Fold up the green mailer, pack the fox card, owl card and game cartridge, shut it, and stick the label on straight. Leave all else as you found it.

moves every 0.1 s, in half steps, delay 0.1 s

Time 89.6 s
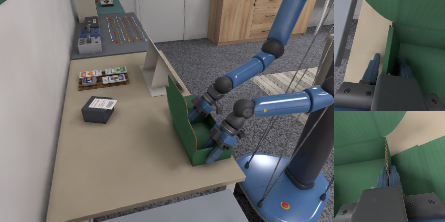C536 R518666458429567478471501596006e623604513 L535667404445580476474510596033e644604421

hold
L493510503498500499500
hold
hold
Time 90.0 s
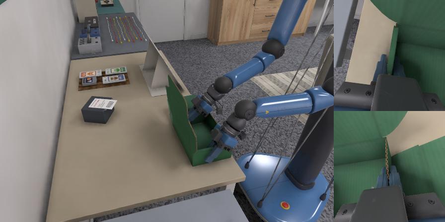C536 R518666458429567478471501596007e623604513 L535667402445581478474508596015e644604420

hold
hold
L493510503503500499500
L492508505509500501500
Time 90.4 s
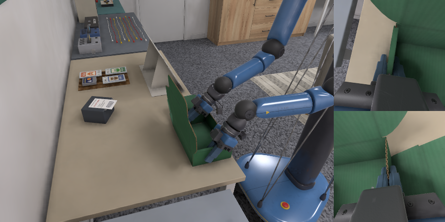C536 R518666458429567478471501596007e623604513 L535667402445581479474508596014e644604420

L493508503512500503500
L492508502512498503500
L493514500506500502500
R493528500 L493520500500500500506
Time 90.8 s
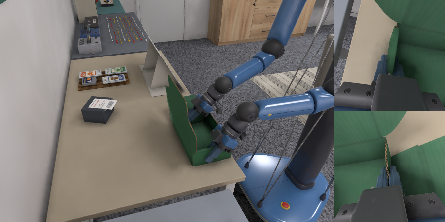C536 R518666458429567478471501596007e623604513 L535667403443581485473499596012e645604420

R494518498 L493526500
R495508497500498500510 L493534500
R496504495500498500507 L494538498
L496540500501500498500
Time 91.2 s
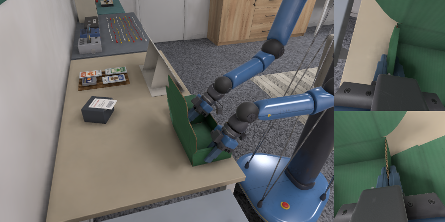C536 R518666458429567478471501596007e623604513 L535668403443581484473500596014e645604420

R494504494 L496544500
L494548498
R493506496500500500500 L494548498
hold
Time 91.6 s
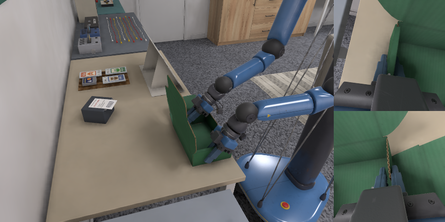C536 R519666458429567477471501596014e623604513 L535669403444582485473500596014e644604420

hold
hold
hold
hold
R489508498
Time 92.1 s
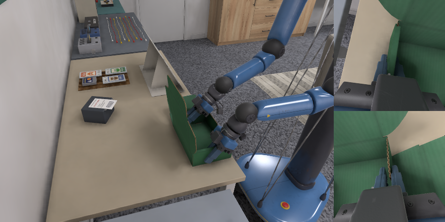C536 R519665458429567477471501596014e623604513 L535669403445582485473500596013e644604419

R488510497
R486512496
hold
hold
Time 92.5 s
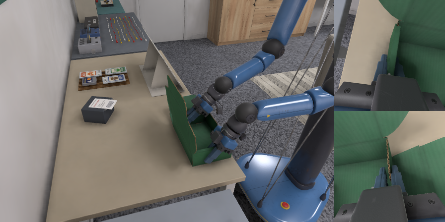C536 R518666458429567478471501596014e622604513 L535669403445582485473500596013e643604419

R490508496 L492526497499500502500
L492512495500500500510
R492506497 L492508495
hold
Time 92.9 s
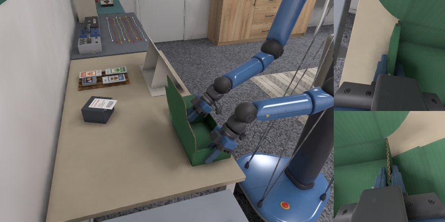C536 R517666458429567478471501596014e622604513 L534669403446583486474500596013e644604420

L498514496
L499524497
L501532498499500502491
L502538497
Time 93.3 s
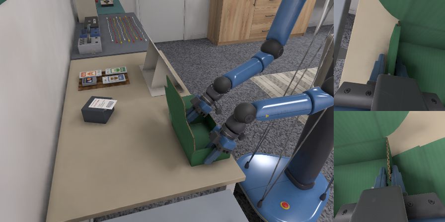C536 R518666458429567478471501596014e622604513 L534669403445583486474500596023e643604419

L502546497
L505552496
L503556495
L505564492
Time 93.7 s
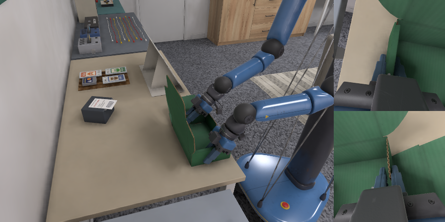C536 R518665458429567478471501596014e622604513 L534669403446583488475498597017e642603419

hold
L492508495501500498500
hold
hold
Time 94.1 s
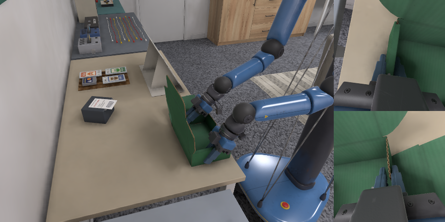C536 R518666458429567478471501596014e622604513 L533669403448585489475497597016e641603419

hold
L500512500
hold
L500516500
